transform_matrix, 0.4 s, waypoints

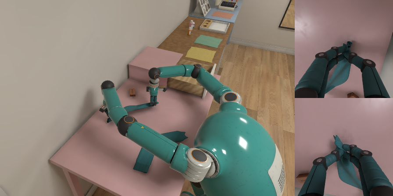R 551 -162 50, -1 0 -100, -59 81 0, 0, tips 0 -8 145, 12 4 147, -12 4 147. L 684 102 50, 1 0 -100, 100 2 1, 0, tips 0 8 145, 12 -3 146, -12 -4 146. Base. Camera 12 728 949, 42 -64 -64, -82 -57 2
right matrix: -0.810 -0.587 -0.008 0.551 -0.587 0.810 -0.001 -0.162 0.007 0.004 -1.000 0.050; gripper: 0.000; thumb: 0.000 -0.008 0.145; index: 0.012 0.004 0.147; middle: -0.012 0.004 0.147
left matrix: -0.022 1.000 0.010 0.684 1.000 0.022 -0.004 0.102 -0.004 0.009 -1.000 0.050; gripper: 0.000; thumb: 0.000 0.008 0.145; index: 0.012 -0.003 0.146; middle: -0.012 -0.004 0.146
base: 0.000 0.000 0.000

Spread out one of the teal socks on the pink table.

right matrix: -0.810 -0.587 -0.008 0.545 -0.587 0.810 -0.001 -0.159 0.007 0.003 -1.000 0.136; thumb: 0.000 0.019 0.130; index: 0.012 -0.016 0.135; middle: -0.012 -0.018 0.135
left matrix: -0.022 1.000 0.009 0.676 1.000 0.022 -0.003 0.105 -0.004 0.009 -1.000 0.142; thumb: 0.000 -0.018 0.129; index: 0.012 0.015 0.135; middle: -0.012 0.017 0.135
